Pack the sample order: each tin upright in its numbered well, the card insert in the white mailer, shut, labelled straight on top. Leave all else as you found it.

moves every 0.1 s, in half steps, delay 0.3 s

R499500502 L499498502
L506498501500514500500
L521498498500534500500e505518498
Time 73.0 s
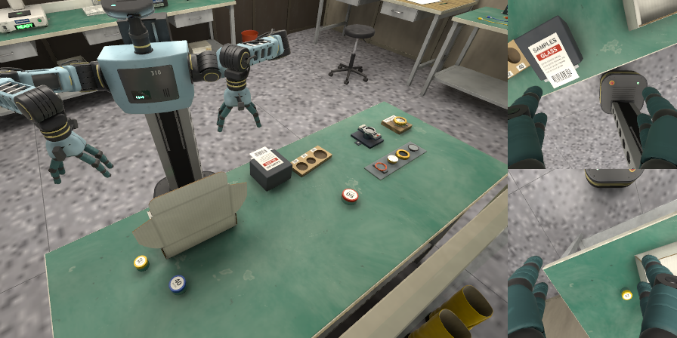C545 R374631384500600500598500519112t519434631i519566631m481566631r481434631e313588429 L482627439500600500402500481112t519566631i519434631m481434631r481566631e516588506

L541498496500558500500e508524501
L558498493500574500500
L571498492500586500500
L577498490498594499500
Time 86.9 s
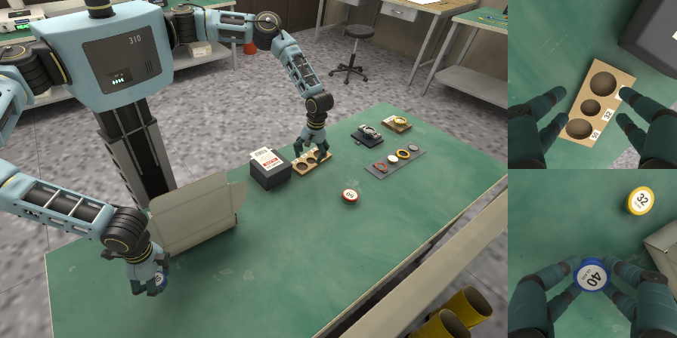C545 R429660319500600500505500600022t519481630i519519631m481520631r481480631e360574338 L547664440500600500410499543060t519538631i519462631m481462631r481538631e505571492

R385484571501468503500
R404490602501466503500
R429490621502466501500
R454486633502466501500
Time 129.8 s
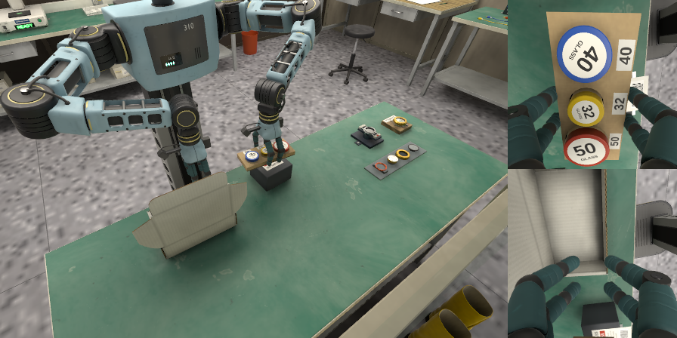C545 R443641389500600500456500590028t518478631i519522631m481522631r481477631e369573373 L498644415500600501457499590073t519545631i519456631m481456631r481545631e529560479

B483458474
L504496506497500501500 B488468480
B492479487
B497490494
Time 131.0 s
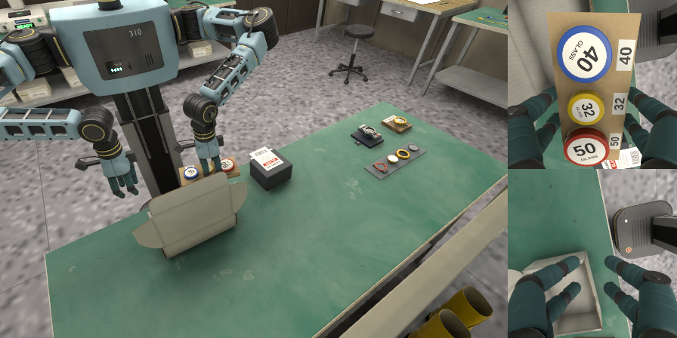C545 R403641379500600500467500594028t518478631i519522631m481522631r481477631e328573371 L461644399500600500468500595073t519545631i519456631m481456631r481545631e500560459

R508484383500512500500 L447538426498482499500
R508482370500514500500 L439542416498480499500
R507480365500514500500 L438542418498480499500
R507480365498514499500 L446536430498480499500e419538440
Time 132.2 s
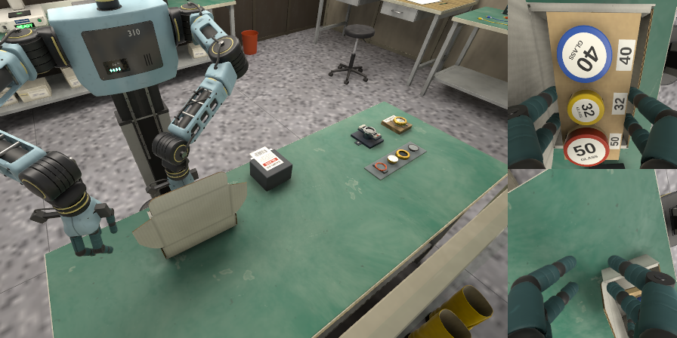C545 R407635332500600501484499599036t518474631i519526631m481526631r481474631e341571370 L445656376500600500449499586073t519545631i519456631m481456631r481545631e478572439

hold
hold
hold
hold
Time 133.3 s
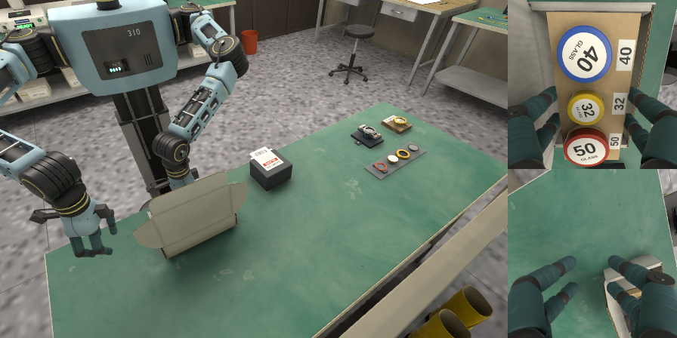C545 R407635332500600500484500599036t518474631i519526631m481526631r481474631e341571370 L445656376500600500449500586073t519545631i519456631m481456631r481545631e478572439

hold
L506516505
L510538507
L510556507
L506562507
L504562506
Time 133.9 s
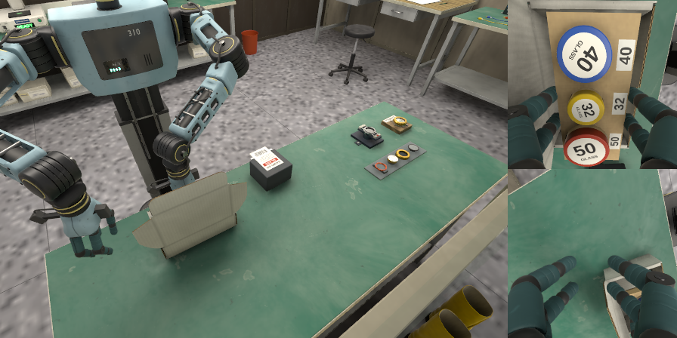C545 R407635332500600500484500599036t518474631i519526631m481526631r481474631e341571370 L446659376500600500449500586073t519545631i519456631m481456631r481545631e478573439

L500562504
L501558503
L501552503e474534495
L501542503e477526497
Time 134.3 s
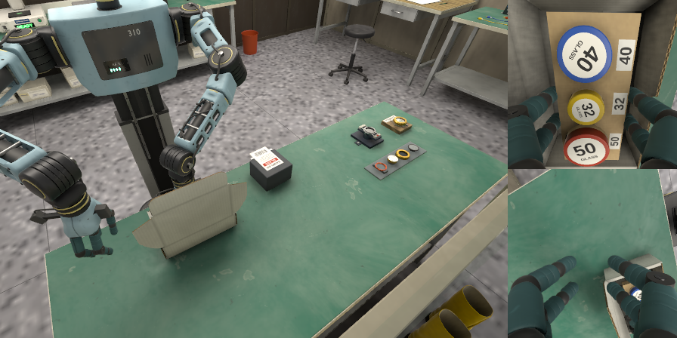C545 R407635332500600500484500599036t518474631i519526631m481526631r481474631e341571370 L447670377500600500449500586073t519545631i519456631m481456631r481545631e476580439

L500530504
hold
hold
hold
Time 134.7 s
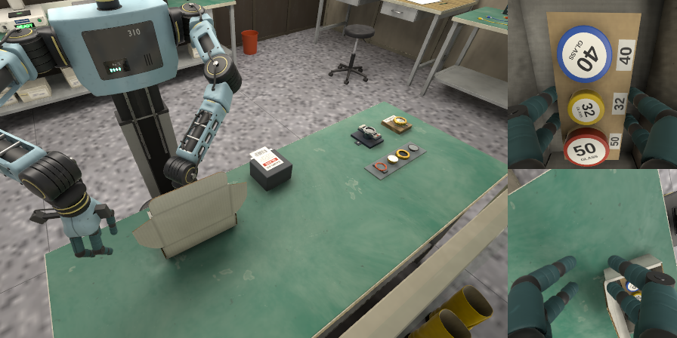C545 R407635332500600500484500599036t518474631i519526631m481526631r481474631e341571370 L447678377500600500449500586073t519545631i519456631m481456631r481545631e472585439

hold
L501498503t500494500i500510500m500509500r500491500
Lt500499500i500499500m500499500r500499500
Lt500502500i500498500m500498500r500502500
Lt500504500i500496500m500496500r500504500
Lt500507500i500495500m500495500r500506500
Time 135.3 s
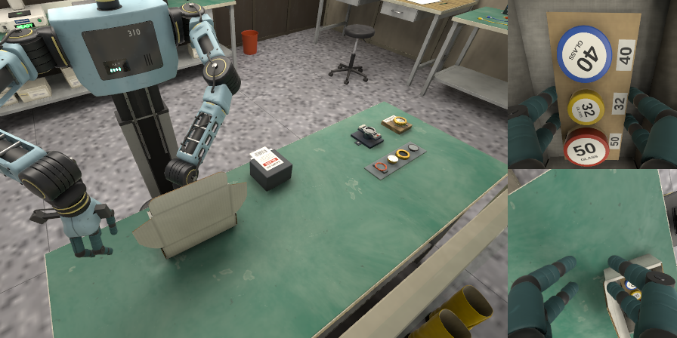C545 R407635332500600500484500599036t518474631i519526631m481526631r481474631e341571370 L447679377500600500449500586074t519545631i519455631m481455631r481545631e472586439

Li500495500m500495500
Lt500503500i500497500m500497500
Lr500501500
Lt500499500
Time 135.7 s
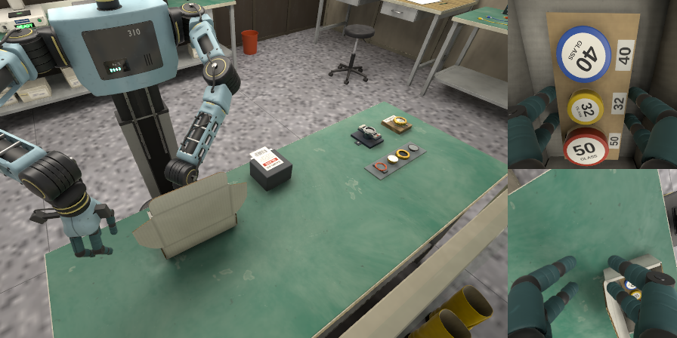C545 R407635332500600500484500599036t518474631i519526631m481526631r481474631e341571370 L447679377500600500449500586085t519551631i519450631m481450631r481550631e472586439

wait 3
L498486504
L498462504
L501438503
L501424503
L501418503e522450499
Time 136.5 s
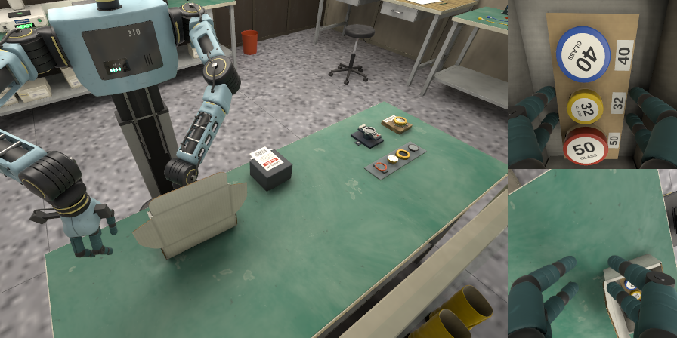C545 R407635332500600500484500599036t518474631i519526631m481526631r481474631e341571370 L447677377500600500449500586086t519551631i519449631m481449631r481551631e473585439

L500416504
L500416504
L500420504
L501436503
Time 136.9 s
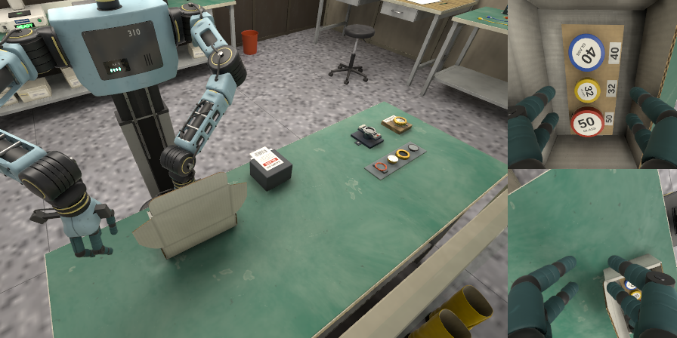C545 R407635332500600500484500599036t518474631i519526631m481526631r481474631e341571370 L447664377500600499449501586086t519551631i519449631m481449631r481551631e477576439

L501460503
hold
hold
hold
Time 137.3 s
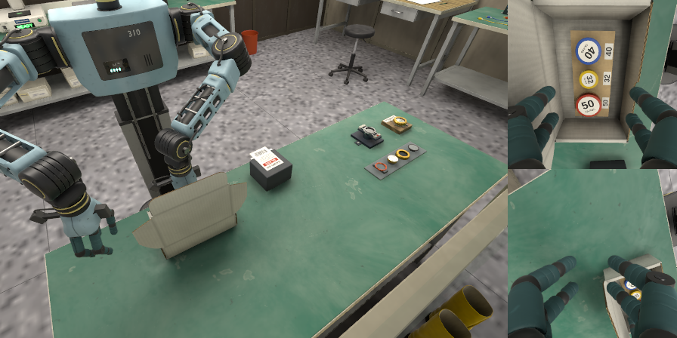C545 R407635332500600500484500599036t518474631i519526631m481526631r481474631e341571370 L447653377500600500449500586086t519551631i519449631m481449631r481551631e480570440

hold
R502502505504498482500 L521488522489496510500t500487500i500511500m500511500r500488500
R503508508507498464500 L544474544478490521500
R507512510510498443500 L570456568466486531500t500488500i500511500m500511500r500489500e634470621
R510516513513498431500 L585448584461482539500t500488500i500511500m500511500r500489500e636474657
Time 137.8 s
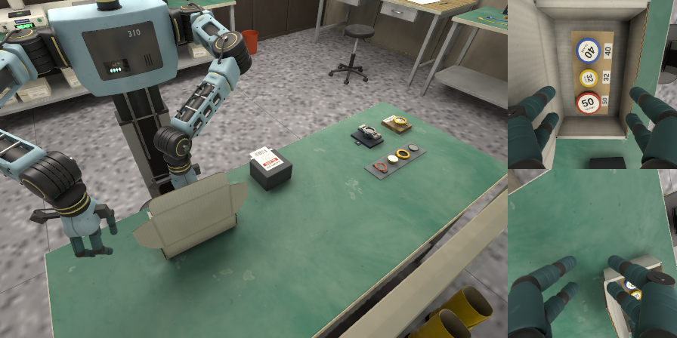C545 R407635332500600500484500599036t518474631i519526631m481526631r481474631e340571370 L447653377500600500449500586086t519551631i519449631m481449631r481551631e481570441

R510518513514496423500 L600444586456480544500t500488500i500511500m500511500r500488500
R508522512514496419500 L608450577456480550500t500490500i500512500m500511500r500488500
R508520508512498418500 L620462549457480553500t500495500i500506500m500510500r500495500
R506520505512498420500 L632480519458482556500t500497500i500505500m500505500r500495500
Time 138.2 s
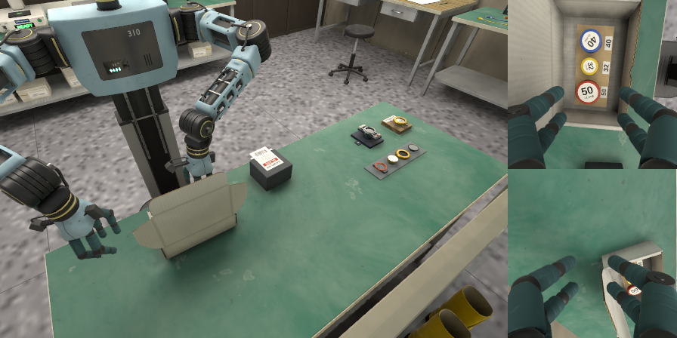C545 R409637333530595507483498598036t518474631i519526631m481526631r481474631e327577372 L458646386484597480442507581056t519534631i519462631m481462632r481537631e503565465

R503520503511500426500 L638496485459482554500i500503499m500503499r500497499
R502518501511500437500 L638508465459482552500t500494499i500509498m500507498r500490498
R500512500506502457500 L622512458464484547500t500498500i500503499m500504499r500497499
L597512464467486540500t500501500i500501500m500501500r500500501
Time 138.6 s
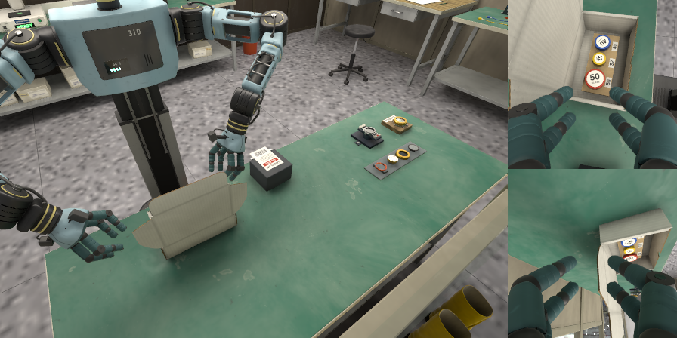C545 R412640335568572515480499598036t518474631i519526631m481526631r481474631e317586377 L476640393460580455431506572040t519527631i519471632m481472632r481529631e512573491

L562508479477492527500r500503501
L530504491
hold
L500500500497498501500
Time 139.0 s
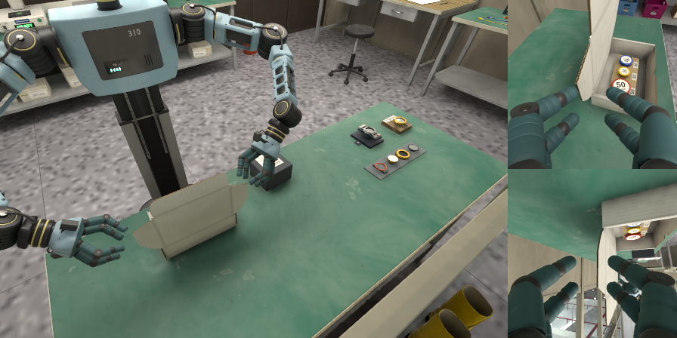C545 R412642335583553517480500598036t518474631i519526631m481526631r481474631e316592380 L495641386446558438425501566034t519525631i519475630m481476631r481525631e510584491

hold
hold
hold
hold
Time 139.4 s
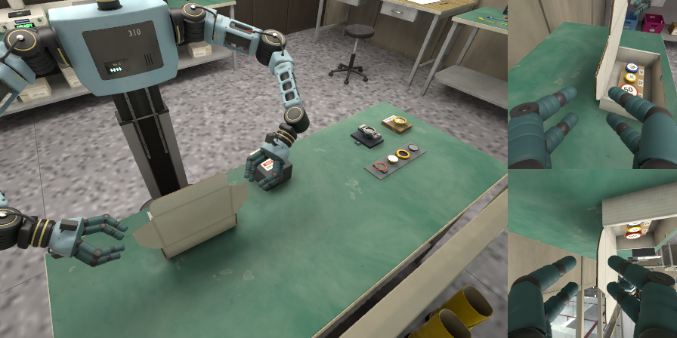C545 R412642335583553517480500598036t518474631i519526631m481526631r481474631e316592380 L498641386445553435424501565036t519526631i519474631m481475631r481526631e509585491

hold
R497500501 L497500501
L496500500
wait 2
R498498504
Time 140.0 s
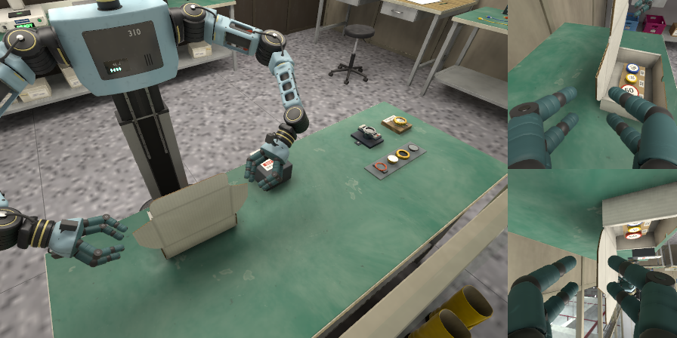C545 R412642335583553517480500598036t518474631i519526631m481526631r481474631e316592380 L497642385445553435424501565036t519526631i519474631m481475631r481526631e509585491

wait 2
Le497510497
Le493526501
Le487542505
Le482554505
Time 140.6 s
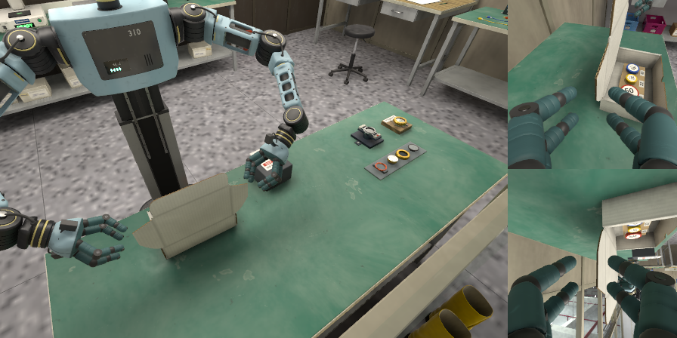C545 R412642335583553517480500598036t518474631i519526631m481526631r481474631e316592380 L497642385445553435424501565036t519526631i519474631m481475631r481526631e509585491

Le478558505
Le474560504
L499498502500500500500e470562500
Le465564495
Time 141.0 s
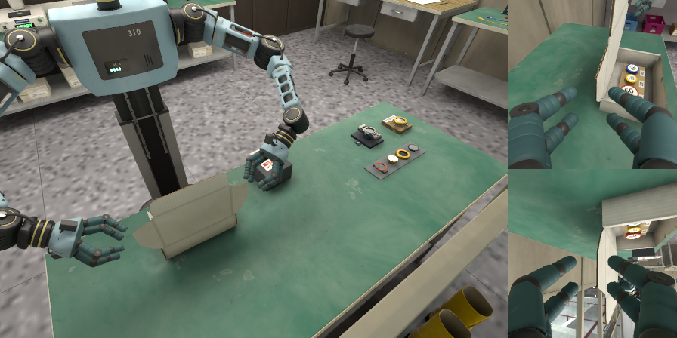C545 R412642335583553517480500598036t518474631i519526631m481526631r481474631e316592380 L497641385445553435424501565036t519526631i519474631m481475631r481526631e507593493

Le460564491
Re504494495 Le459562488
Re505480489 L501500503
R499498502e505466485
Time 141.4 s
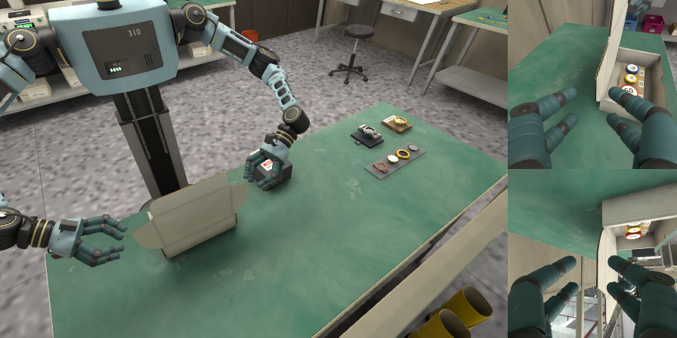C545 R412642335583553517480500598036t518474631i519526631m481526631r481474631e316592380 L497641385445553435424500565036t519526631i519474631m481475631r481526631e502603493

Re509456480
Re512452479
R499498502500498500500e515452481
Re516454483
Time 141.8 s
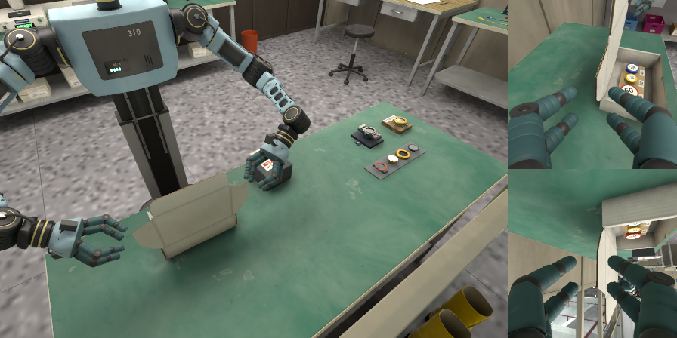C545 R412642335583553517480500598036t518474631i519526631m481526631r481474631e316587378 L497642385445553435424500565036t519526631i519474631m481475631r481526631e498608492

Re521454483
R499498502500500500500e523454484 Le495506496
R508498506t500505500i500496500m500496500r500505500e524462485 L491498496t500495500i500504500m500504500r500495500
R530500516 L478500481502502501500
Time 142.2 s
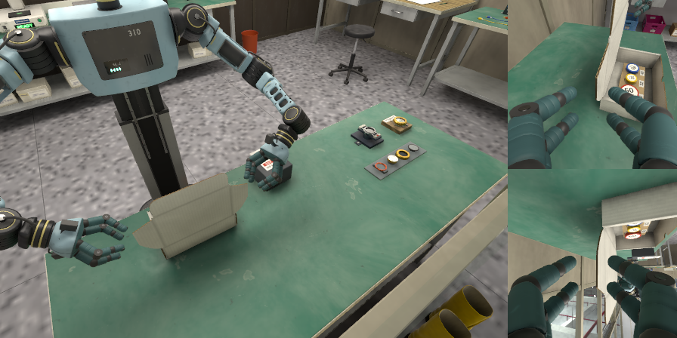C545 R412642335583553517480500598036t518474631i519526631m481526631r481474631e318579375 L497642385445553435424500565036t519526631i519474631m481475631r481526631e498608492

R549500524i500496500m500496500r500505500 L462500468i500504500m500505500r500495500
R559500530t500505500i500496500m500496500r500505500 L453500464502502501500t500495500i500504500m500504500r500495500
R552500530t500505500i500496500m500496500r500505500 L452500470t500496500i500504500m500504500r500495500
R541498527i500496500m500496500r500505500 L459498479t500495500i500504500m500504500r500495500
